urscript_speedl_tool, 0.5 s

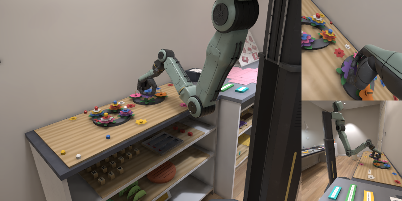R -48 453 1234, 0 100 0, -86 0 51, 2, tips 22 40 129, 24 69 131, 8 53 76, -13 51 68. Base. Camera 514, -2 37 93, 100 6 0

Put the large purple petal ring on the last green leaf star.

speedl(in_tool([0.000, 0.001, 0.022, 0.00, 0.00, 0.00]), a=5)
rq_move(255)
set_thumb([0.000, 0.000, 0.000])
set_index([0.000, 0.000, 0.000])
set_middle([0.000, 0.000, 0.000])
set_ring([0.000, 0.000, 0.000])
set_base([0.000, 0.000, 0.000])
